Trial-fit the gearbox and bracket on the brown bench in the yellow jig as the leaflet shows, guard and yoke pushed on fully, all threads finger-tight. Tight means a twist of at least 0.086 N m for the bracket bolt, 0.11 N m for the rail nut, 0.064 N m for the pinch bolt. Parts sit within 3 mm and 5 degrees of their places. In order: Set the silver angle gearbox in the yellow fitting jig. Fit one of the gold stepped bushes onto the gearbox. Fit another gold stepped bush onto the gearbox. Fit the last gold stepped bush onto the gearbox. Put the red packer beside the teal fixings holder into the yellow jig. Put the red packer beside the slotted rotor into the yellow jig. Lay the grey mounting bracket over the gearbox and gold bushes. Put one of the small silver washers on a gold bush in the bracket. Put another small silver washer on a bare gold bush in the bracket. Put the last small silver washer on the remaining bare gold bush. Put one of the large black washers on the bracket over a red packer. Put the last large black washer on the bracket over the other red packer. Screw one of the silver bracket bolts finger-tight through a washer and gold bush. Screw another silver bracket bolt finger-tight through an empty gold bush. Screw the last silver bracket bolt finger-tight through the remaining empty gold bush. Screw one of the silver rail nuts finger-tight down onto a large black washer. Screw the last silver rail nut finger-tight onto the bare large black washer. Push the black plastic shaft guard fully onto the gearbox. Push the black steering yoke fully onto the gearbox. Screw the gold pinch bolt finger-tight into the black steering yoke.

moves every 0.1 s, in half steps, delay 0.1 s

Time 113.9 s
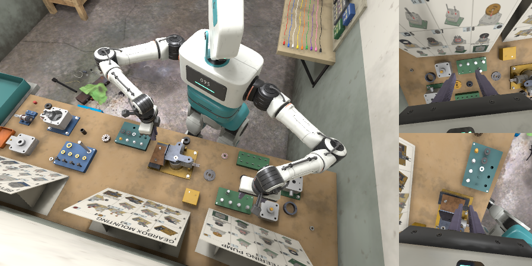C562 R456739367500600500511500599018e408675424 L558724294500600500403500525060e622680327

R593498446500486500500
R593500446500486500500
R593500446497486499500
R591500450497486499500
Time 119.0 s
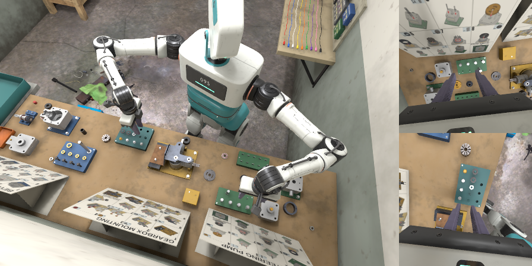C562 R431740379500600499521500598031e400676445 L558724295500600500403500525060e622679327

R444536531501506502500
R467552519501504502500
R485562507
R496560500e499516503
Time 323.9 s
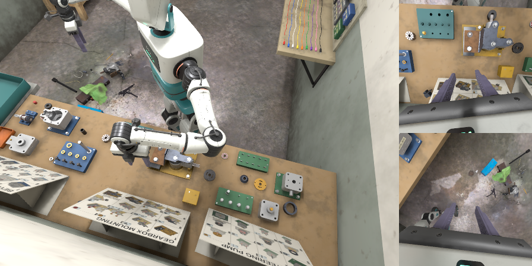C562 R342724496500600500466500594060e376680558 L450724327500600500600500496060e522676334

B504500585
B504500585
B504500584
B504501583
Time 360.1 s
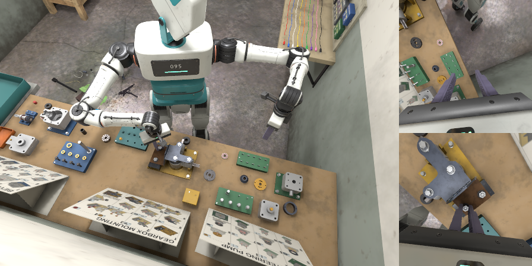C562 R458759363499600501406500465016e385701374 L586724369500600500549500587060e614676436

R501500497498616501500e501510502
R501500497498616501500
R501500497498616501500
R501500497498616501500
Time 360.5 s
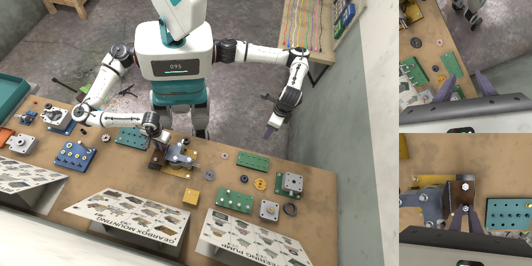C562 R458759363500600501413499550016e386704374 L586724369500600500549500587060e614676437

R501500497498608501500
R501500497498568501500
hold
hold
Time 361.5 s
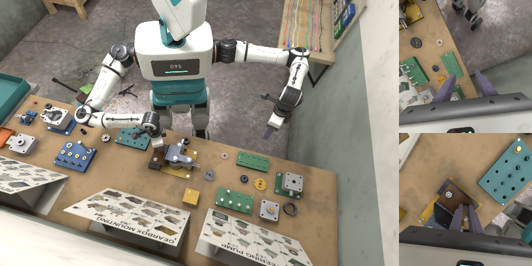C562 R458759363500600501470499595016e386708375 L586724369500600500549500587060e614676436

R500500500500490500500
R500500500500450500500e498486497
R500500500500408500500
R500500500500388500500
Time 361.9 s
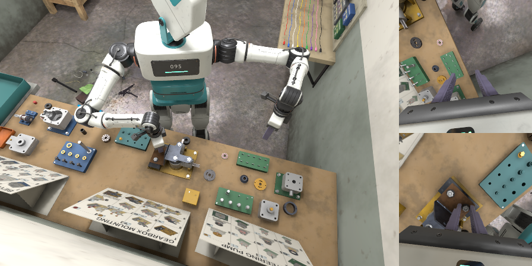C562 R458759362500600501455499589026e386706375 L586724369500600500549500587060e614676436

R501500502500384500500
R501500502502384499500
R500500500502384499500
R499500498500384500500e495480496
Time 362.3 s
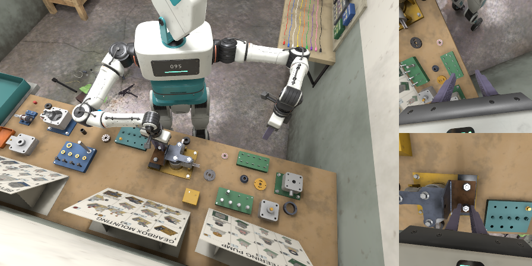C562 R459759363500600501403500525026e386703374 L586724369500600500549500587060e614676437

R500500500500384500500
R500498500500384500500
R500500500502384499500
R500500500502384499500
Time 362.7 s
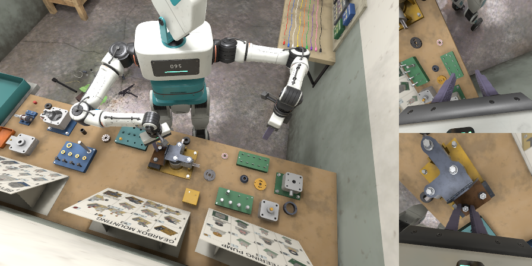C562 R458759362499600500419500441026e385700374 L586724369500600500549500587060e614676437

R500500500499384498500
R500500500499384498500e496484498
R500500500500384500500
R500500500500384500500
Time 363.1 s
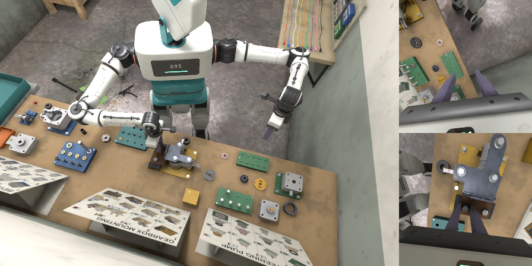C562 R458759362500600500493500400026e384697373 L586724369500600500549500587060e614676437

R500500500500384500500
R500500500500384500500
R500500500500384500500
R500500500502386499500e499486498
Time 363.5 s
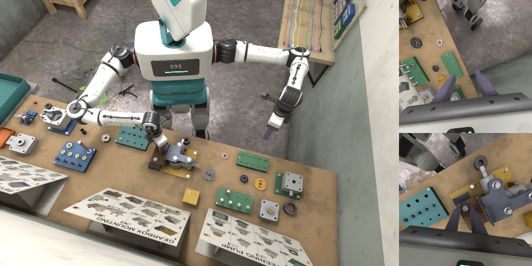C562 R458759362499600500572501431026e384695373 L586724369500600500549500587060e614676436

R500500500502386499500
R500500500499384498500
R500500500499384498500
R500500500500384500500
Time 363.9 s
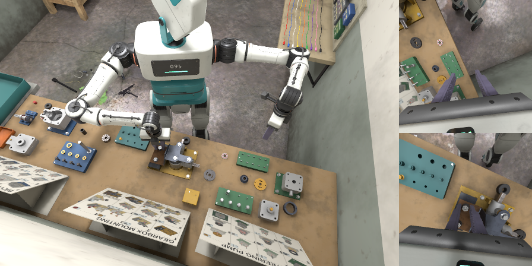C562 R458759362500600500600500510026e384693372 L586724369500600500550500587060e614676436

R500500500500392500500
R500500500500432500500
R500500500500476500500
R500500500
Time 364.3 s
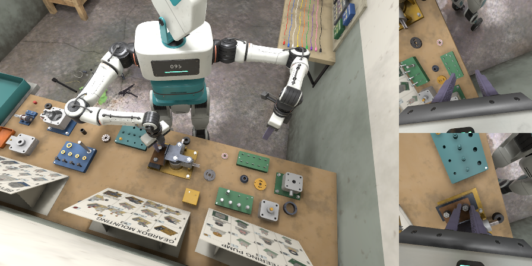C562 R458759362500600500568500573026e384692372 L586724369500600500549500587060e614676437

hold
R500500500500500500474
hold
hold
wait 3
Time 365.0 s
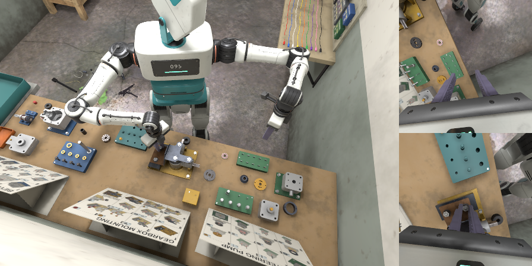C562 R458759362500600500567500575016e384692372 L586724369500600500549500587060e614676437

R500500500500508500500
R500500500500548500500e502494499
R500500500500592500500
R500500500500612500500
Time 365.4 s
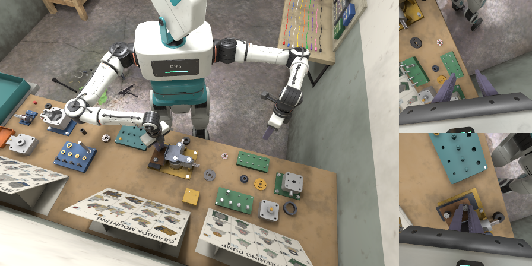C562 R458759362500600500577500564016e384692372 L586724369500600500549500587060e614676437

R500500500500616500500
R500500500500616500500
R501500502500616500500
R501500502500616500500e503508501
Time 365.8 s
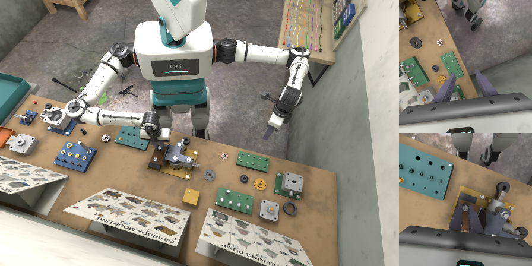C562 R458759362500600500599500483016e384694373 L586724369500600500550500587060e614676437

R503500501500616500500
R503500501500616500500
R503500501500616500500
R503500501500616500500e504504500
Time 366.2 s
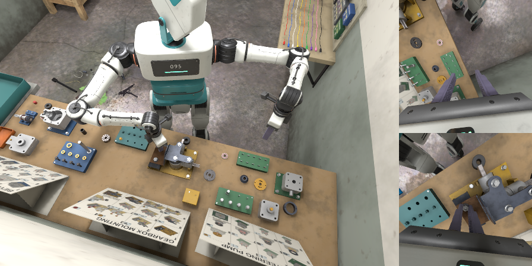C562 R458759362500600500550500414016e384696373 L586724369500600500549500587060e614676437

R502500499501616502500
R503500498500616500500
R503500498500616500500
R503500498498616501500
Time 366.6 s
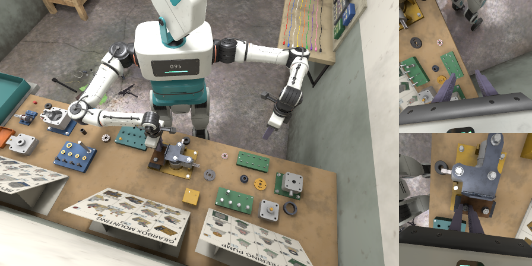C562 R458759363500600501466501406016e384698373 L586724369500600500549500587060e614676437

R503500498498616501500
R503500498498616501500e503508501
R502500496498616501500
R502500496498616501500
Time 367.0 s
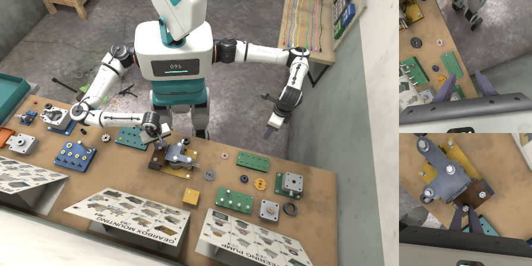C562 R458759363499600501406500465016e385701374 L586724369500600500549500587060e614676436

R502500496498616501500
R501500497497616499500
R501500497498616501500e499510503
R501500497498616501500
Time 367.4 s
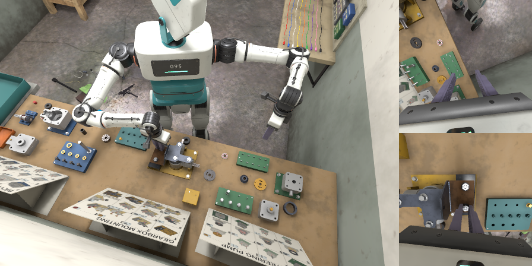C562 R458759363500600501413499550016e386704375 L586724369500600500550500587060e614676437

R501500497498608501500
R501500497500568500500
R499500498500524500500
hold
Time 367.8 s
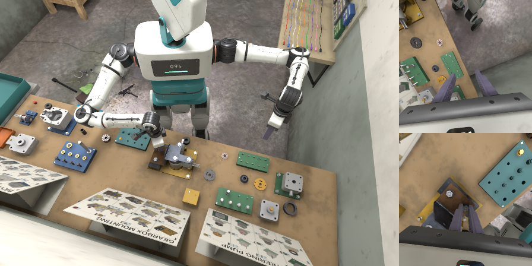C562 R458759363500600501467499595016e386707375 L586724369500600500549500587060e614676437

hold
R499500498498500501510
hold
hold
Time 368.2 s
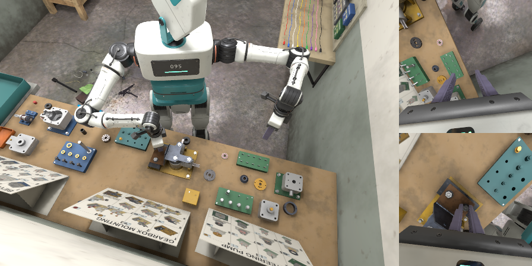C562 R458759363500600501469499595016e386707375 L586724369500600500549500587060e614676437

hold
R500500500
hold
R501500502500472500500
R500500500502426499500
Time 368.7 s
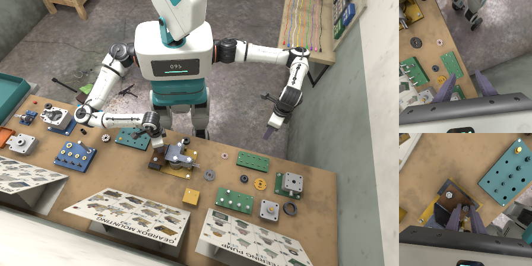C562 R458759362499600500469500595026e386707375 L586724369500600500549500587060e614676437

R500500500502396499500
R500500500500386500500
R500500500500384500500e497480495
R500500500502384499500
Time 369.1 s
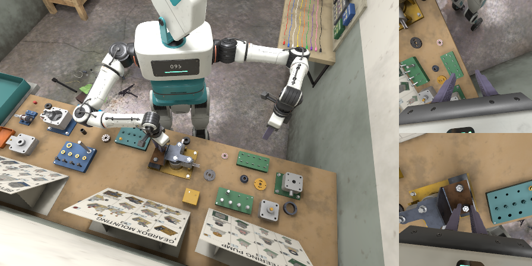C562 R458759362500600500416500554026e386705375 L586724369500600500549500587060e614676437

R499498498502384499500
R500500500500384500500
R500500500499384498500
R501500502500384500500e498486497
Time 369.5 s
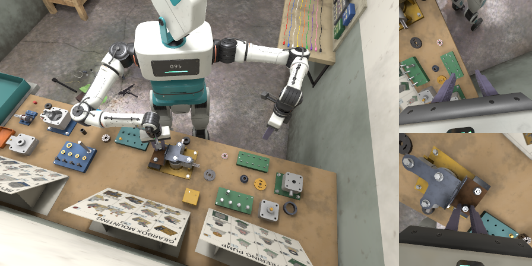C562 R458759362500600501404500471026e385701374 L586724369500600500550500587060e614676437

R500500500500384500500
R502500499500384500500
R500500500500384500500
R500500500502384499500e496484498
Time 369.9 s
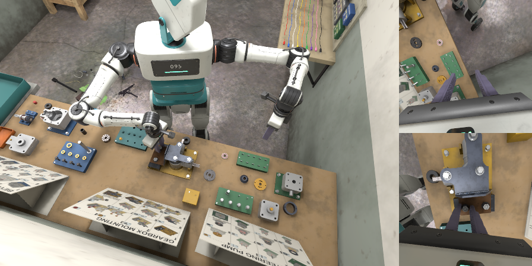C562 R458759362500600500461500408026e385699373 L586724369500600500549500587060e614676437

R498500501502386499500
R500500500500386500500
R500500500499384498500
R500500500499384498500
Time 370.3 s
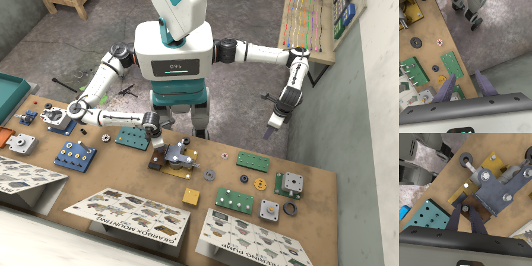C562 R458759362500600501545501411026e384696373 L586724369500600500549500587060e614676437

R500500500500384500500
R500500500500384500500e501484497
R500500500500384500500
R500500500500384500500
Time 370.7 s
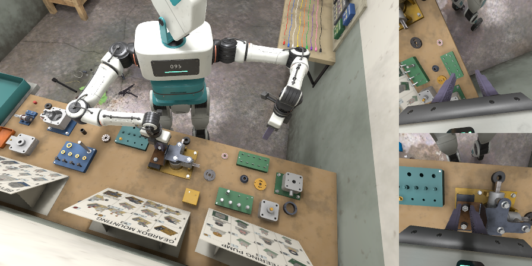C562 R458759362500600500597500477026e384694373 L586724369500600500549500587060e614676437

R500500500502384499500
R500500500502384499500
R500500500500410500500
R500498500500456500500
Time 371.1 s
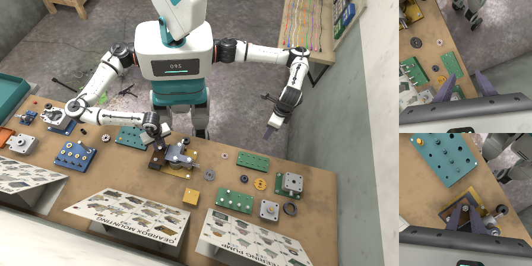C562 R458759362500600501580500560026e384692372 L586724369500600500549500587060e614676437

hold
hold
hold
R500502500500500500474
hold
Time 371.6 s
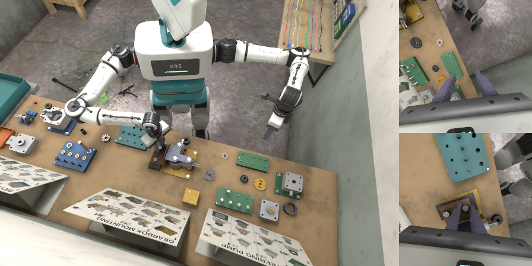C562 R458759362499600501567500574026e384692372 L586724369500600500549500587060e614676437

R500500500
hold
hold
hold
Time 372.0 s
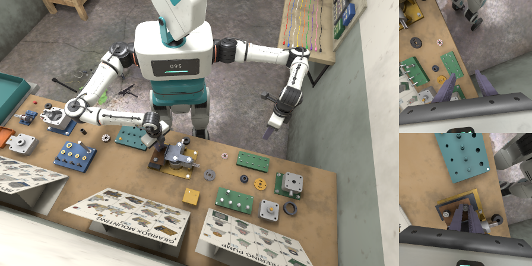C562 R458759362499600501567500575016e384692372 L586724369500600500549500587060e614676437

R500500500500526500500
R500500500500572500500
R500500500500602500500e498504501
R500500500498612501500
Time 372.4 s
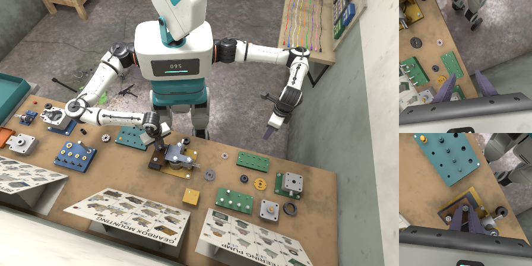C562 R458759362500600501588500547016e384693372 L586724369500600500549500587060e614676437

R500500500498614501500
R500500500498614501500
R500500500500614500500e498502501
R503500501500614500500
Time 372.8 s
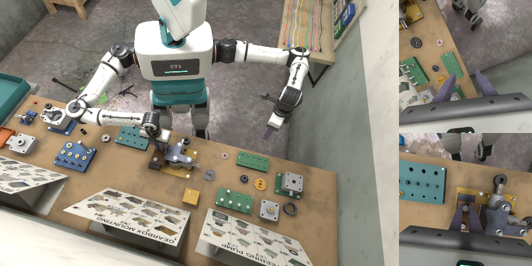C562 R458759362500600500593500464016e384694373 L586724369500600500549500587060e614676437

R503500501500614500500
R503500501500612500500
R503500501500612500500
R502500499500614500500
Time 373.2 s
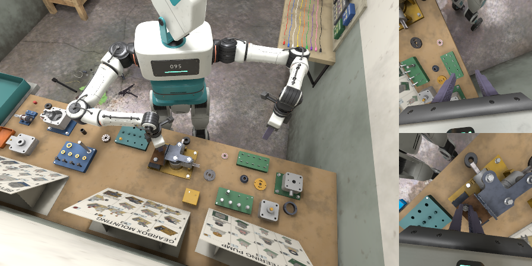C562 R458759362500600500535500406016e384696373 L586724369500600500550500587060e614676436

R502500499501614502500
R503500498501614502500e506506498
R503500498498614501500
R503500498498614501500
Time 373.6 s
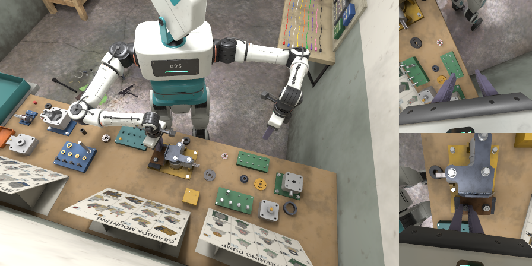C562 R458759363499600501452501412016e384698373 L586724369500600500549500587060e614676437

R503500498500614500500
R503500498499614498500
R502500496498614501500
R502500496498614501500e503508501
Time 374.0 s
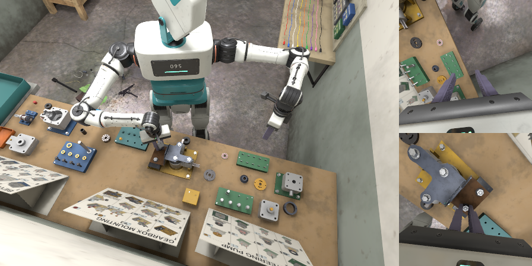C562 R458760363500600501402500479016e385701374 L586724369500600500549500587060e614676437

R501500497498614501500
R501500497498614501500
R501500497498614501500
R501500497498614501500
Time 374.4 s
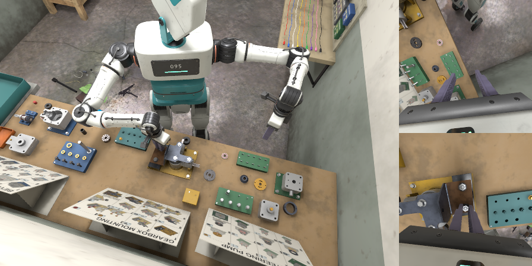C562 R458760363500600501420499560016e385704375 L586724369500600500549500587060e614676437

R501500497498588501500
R501500497498542501500
hold
R501500497499504498500
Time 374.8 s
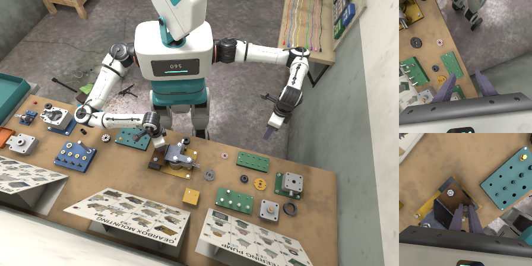C562 R458760363499600501458499591016e386707375 L586724369500600500549500587060e614676437

hold
hold
R501500497500502500512
hold
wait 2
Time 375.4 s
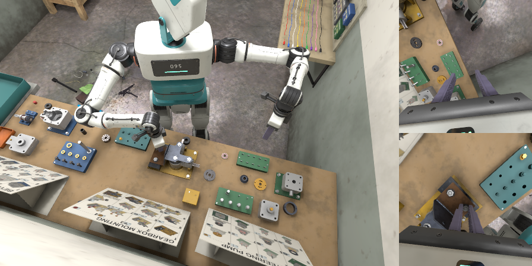C562 R458760363500600501459499591016e386707375 L586724369500600500549500587060e614676437

hold
hold
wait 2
R499486503 L487502501499498503496
R499468503e499476491 L469504503500494507500
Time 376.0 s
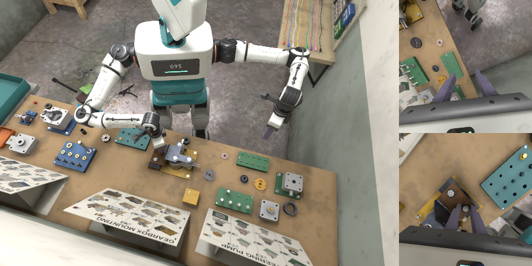C562 R458760362500600501460499591028e386707375 L586724369500600500549500587060e614676437

R500442500e498442482 L440506507499488513500
R499420498e494410480 L415506508498482520500
R492408498e487392487 L398508510499480524500
R479408497500500500532e478396499 L389510511500478526500
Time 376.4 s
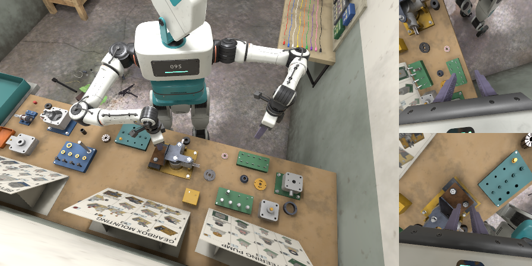C562 R458748362500600500459500591028e386695372 L574725371491600499541505591056e614676436

R454428494e460434518 L384510512503476527500
R424452489e441470535 L383508510504476528500
R405472484e428488548 L383508510504478528500
R395484484 L384508512504478528500
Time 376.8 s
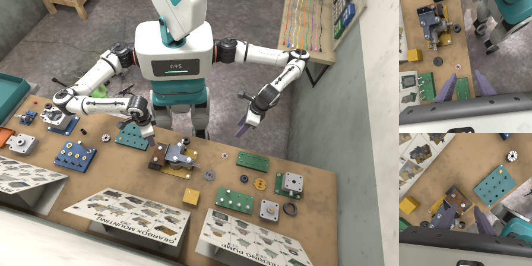C562 R449732361500600500459500591061e377680376 L549727373473596497523510597056e613677433

R392488483 L384508512505478527500
R392488483 L384506512505480527500
R391486481 L387506512508480528500
R391488481 L388506514508480528500e489504467
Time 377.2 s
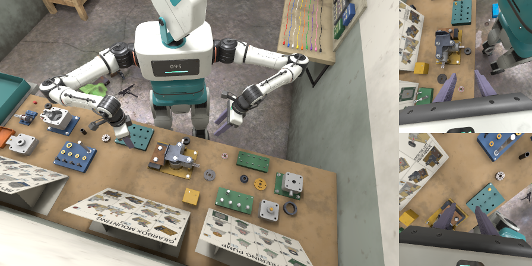C562 R425729357501600500459500591060e360680390 L524729376455589494506509599056e611678428

R394488482 L395510517507482526500e486502466
R395488484 L409514520508484523500e488512470
R400488485 L434532516506490517500e491522475
R410488486 L460550508503494512500
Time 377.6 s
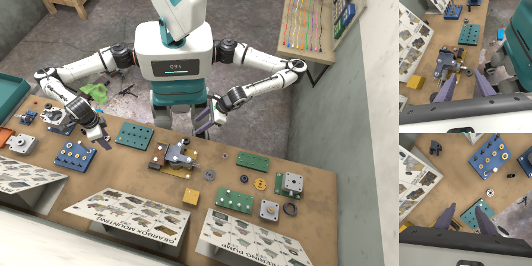C562 R402726353501600500459500591060e350680404 L502731380440580493490502600056e608680420

R436492488 L482560505
R462496493 L494562502
R482498497 L500562500
L502562499
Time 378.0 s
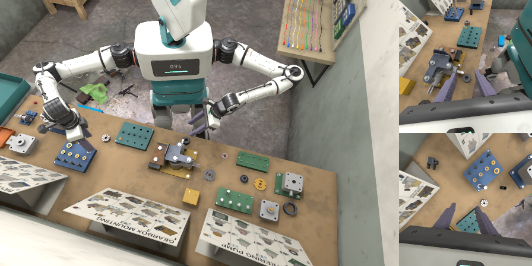C562 R387724351501600500459500591060e347680410 L496743381436577492488500599056e607686418

L502562499
R502500499 L502560499
L502548499e495516496
L501534502e498506497
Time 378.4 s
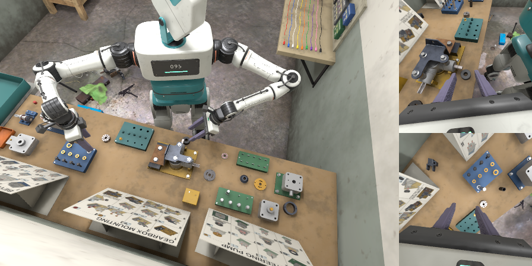C562 R386724351500600500459500591060e347680410 L496757381436576492488500599056e606692417

L500518500
L500510500
hold
hold
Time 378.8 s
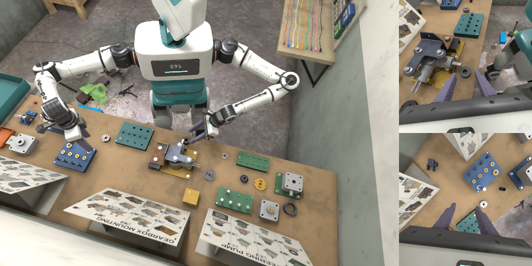C562 R386724351500600500459500591060e347680410 L496762381436577492488500599056e606693417

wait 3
L496508498
L492514495
L485522495
L481528496
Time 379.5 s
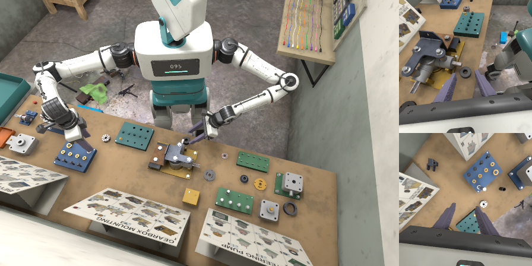C562 R387724351500600500459500591060e347680410 L495764380436577492488500599056e605694416

L480528494
L481524496
L485520498500498500500
L487514499
